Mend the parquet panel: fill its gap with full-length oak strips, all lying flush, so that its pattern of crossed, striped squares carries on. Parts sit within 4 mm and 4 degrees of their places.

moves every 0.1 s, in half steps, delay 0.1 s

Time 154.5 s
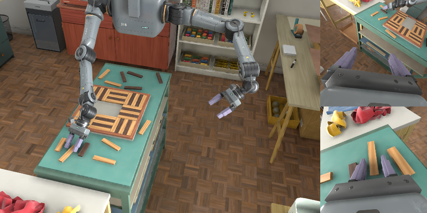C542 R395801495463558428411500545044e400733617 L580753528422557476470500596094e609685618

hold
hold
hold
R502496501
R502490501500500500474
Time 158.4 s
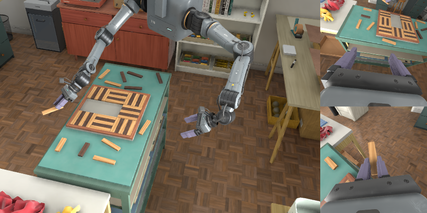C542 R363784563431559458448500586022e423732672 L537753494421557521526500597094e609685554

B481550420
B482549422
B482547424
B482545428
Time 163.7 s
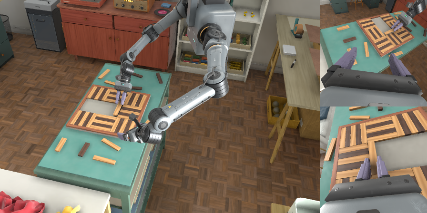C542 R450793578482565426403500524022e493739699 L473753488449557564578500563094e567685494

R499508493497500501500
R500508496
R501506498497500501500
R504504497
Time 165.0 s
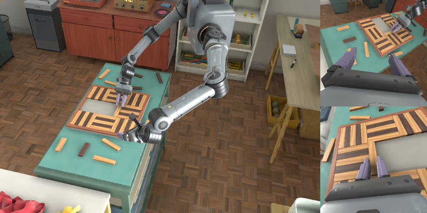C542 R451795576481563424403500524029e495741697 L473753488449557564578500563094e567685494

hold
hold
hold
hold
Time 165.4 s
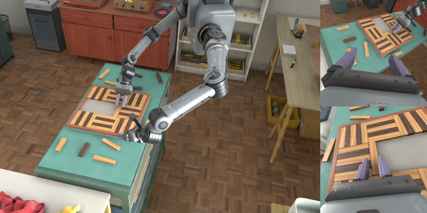C542 R451795576481563424403500524029e495741697 L473753488449557564578500563094e567685494

R501488503
R503472506
R512460520500496500500
R522454538500494500509
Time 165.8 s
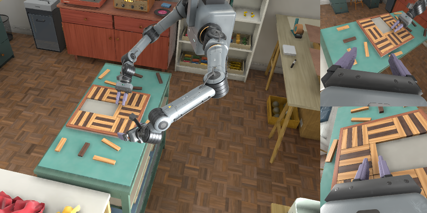C542 R452792577481563424403500524029e494740699 L473753488449557564578500563094e567685494

R536458559500492500500
R548470575500488500500
R553484582498486499500
R555496586498486499500
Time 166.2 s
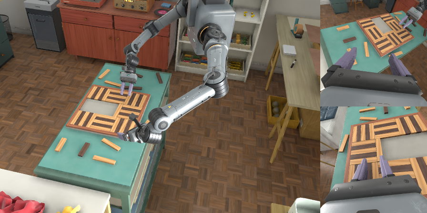C542 R461783591487562423401499516038e494739713 L473753488449557564578500562094e567685494

R556502588498486499500e534498587
R556502588498486499500
R554502587500486500500
R554500587500486500500
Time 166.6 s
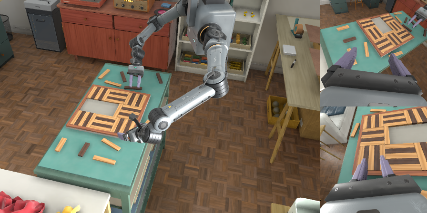C542 R471783608494562421400500508038e501738734 L473753488449557564578500563094e567685494

R554500587498486499500
R554502587498486499500
R554502587498486499500
R554500587500486500500
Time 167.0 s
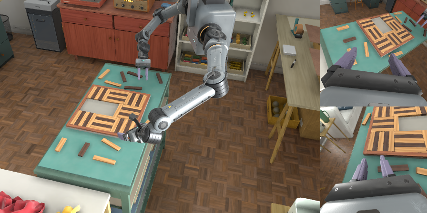C542 R485783630503561421400500496038e510731752 L473753488449557564578500563094e567685494

R554504585500486500500
R555512586498486499500
R554520587498486499500
R554526585498486499500
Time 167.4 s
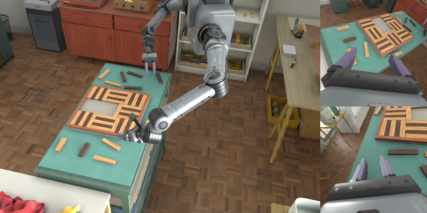C542 R497784650511561421401500486038e520721767 L473753488449557564578500562094e567685494

R547528576500488500500
R538528563500490500500
R528522543
R517514528501496498500
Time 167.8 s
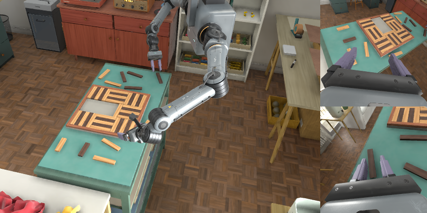C542 R507790665518560422403499478038e529712775 L473753488449557564578500563094e567685494

R507508513
hold
hold
hold
hold
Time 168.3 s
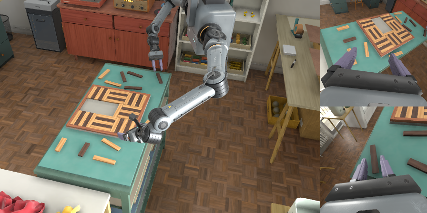C542 R508792668519561423403500476038e530710776 L473753488449557564578500563094e567685494

R500508496
R503516490
R506524490
R504530493
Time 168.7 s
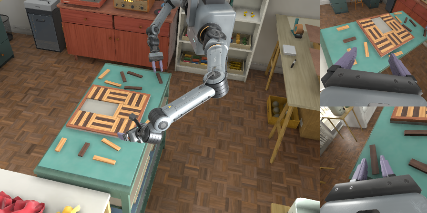C542 R509794667519560423403500476038e530712776 L473753488449557564578500563094e567685494

R502526497
R501520498
hold
hold
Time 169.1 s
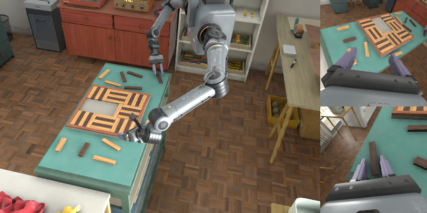C542 R509799666519560423403500476038e529716774 L473753488449557564578500563094e567685494

R497500501500500500479
hold
R500500500
hold
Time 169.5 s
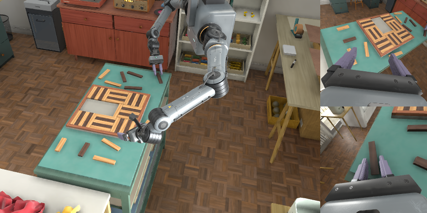C542 R509799666519560423403500476027e529716774 L473753488449557564578500563094e567685494

hold
hold
R500500500500500500494
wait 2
R500484500
R498464499
R496446495
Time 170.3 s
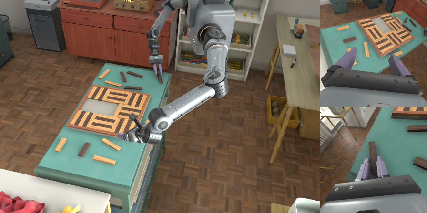C542 R509798666519560423403500476022e529715774 L473753488449557564578500563094e567685494

R491438488500502500500
R478444469500506500500
R463458452500508500500
R448478432500510500500
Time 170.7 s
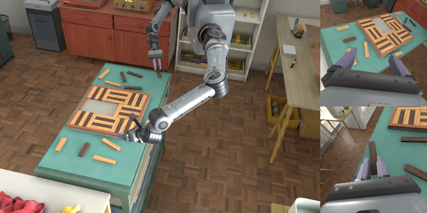C542 R507787664518561423403500478022e529711775 L473753488449557564578500563094e567685494

R439494420502512501500
R436500414502514501500
R434500413502514501500
R435500416503514502500
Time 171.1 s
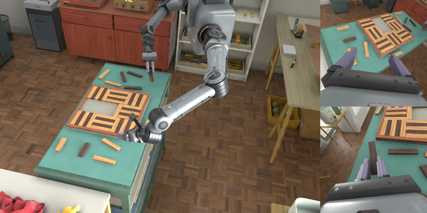C542 R494783646510561422401500487022e519722766 L473753488449557564578500563094e567685494

R435500416504514500500
R435498416503514499500
R435498416502514501500
R435500416502516501500
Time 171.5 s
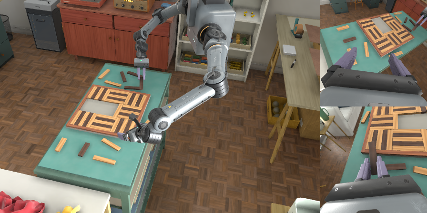C542 R479783627502563423400501497022e507732749 L473753488449557564578500563094e567685494

R437502417502516501500
R437504417503514499500
R435508416503514499500
R434516417503514502500
